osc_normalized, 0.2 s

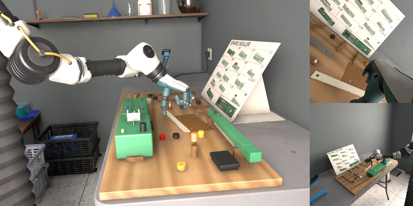R 489 -498 54, 3 -4 -100, 66 -75 5, 43, tips 15 -1 124, 16 72 108, 6 43 74, -10 40 66, -21 39 60. Base. Camera -225 -922 315, 78 57 -27, 58 -81 -5

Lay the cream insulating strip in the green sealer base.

[-0.011, 0.035, -0.006, 0.015, 0.022, -0.007, 0.38, 0.006, 0.015, -0.019, 0.010, -0.056, -0.014, 0.000, 0.006, -0.001, 0.000, 0.000, -0.007, 0.005, -0.001, 0.000, 0.000, 0.000, 0.000]
